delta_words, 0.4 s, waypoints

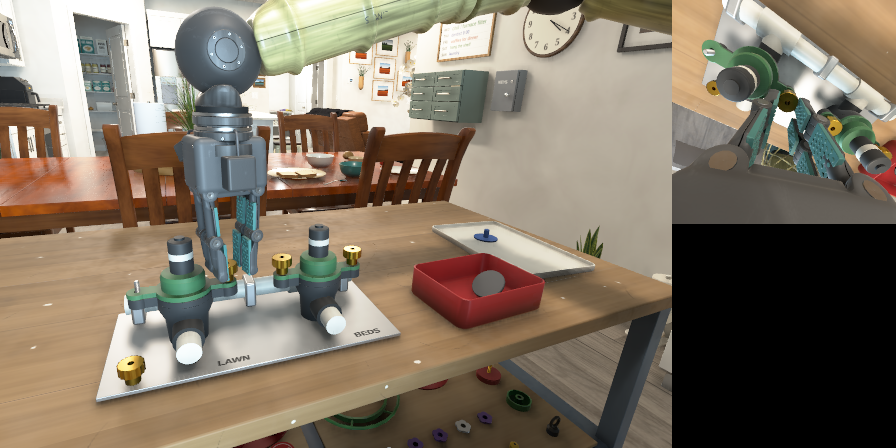R -123 188 430, 0 100 -1, 80 0 59, 23. Camera 1105, 1 31 95, 100 -4 0

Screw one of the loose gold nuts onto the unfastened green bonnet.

R left 6 near 2 cw 24 open 12
